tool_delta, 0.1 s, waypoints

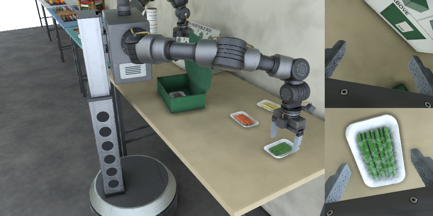R 442 653 874, 0 100 0, 46 0 -89, 93. L 108 536 1709, 0 100 0, 83 -1 -55, 97. Base. Camera 1517, -2 49 87, 100 3 0

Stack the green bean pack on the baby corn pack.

R500500530500500500496 L501500501500500500500 B500500500
